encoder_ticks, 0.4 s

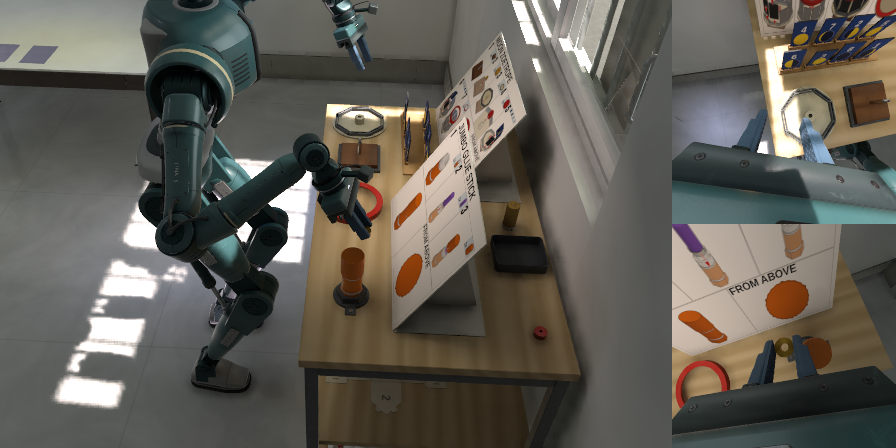R joints 2 57 12 126 -129 92 29, 429 -399 163, 53 -7 -85, -12 -99 1, 25. L joints 76 86 -80 129 -104 63 23, 412 315 159, 43 -16 -89, -38 -93 -1, 46. Torso joints 388. Base. Camera 413 -1415 1087, -3 74 -67, 100 6 2
2074,2696,2183,3482,581,3096,2380,25,2912,3032,1143,3515,867,2760,2312,46,388,0,0,2048

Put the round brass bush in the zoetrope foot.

2261,2601,1909,3521,498,3128,2417,19,2911,3032,1142,3515,867,2758,2311,46,388,0,0,2048
